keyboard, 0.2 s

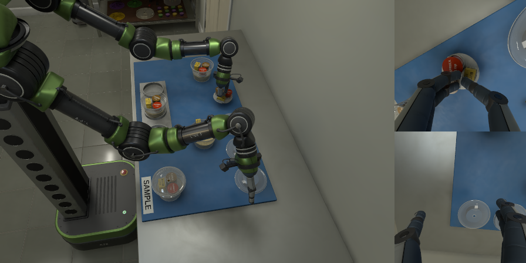R 163 837 463, 0 100 0, -36 0 93, 126, tips 0 -75 146, 12 74 147, -12 74 147. L 136 906 964, 8 97 23, -34 24 -91, 0, tips 0 9 144, 12 -6 145, -12 -7 145. Base. Camera 985, 1 78 63, 100 -2 0

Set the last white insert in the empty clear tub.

L> a15 r21 s39
